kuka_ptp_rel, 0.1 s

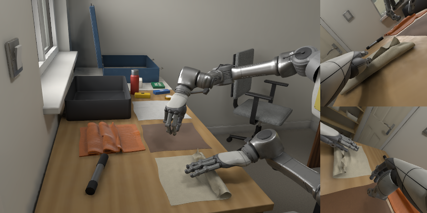R joints 45 56 -43 109 65 -58 10, 676 -207 83, 6 6 -100, 71 70 9, 26, tips 15 29 134, 26 71 135, 7 72 135, -11 43 71. L joints 50 32 -84 112 -7 -85 97, 602 13 -14, 36 -2 -93, -93 4 -36, 41, tips 30 -104 102, 29 -155 105, 5 -166 110, -19 -157 105. Torso joints 641. Base. Camera 990 695 551, -24 -90 -36, -97 24 5

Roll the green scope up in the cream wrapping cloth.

R: GRIP(26.2)
L: PTP_REL {A1 0.08, A2 -0.09, A3 0.11, A4 -0.47, A5 0.12, A6 0.38, A7 -0.06}
L: GRIP(45.7)
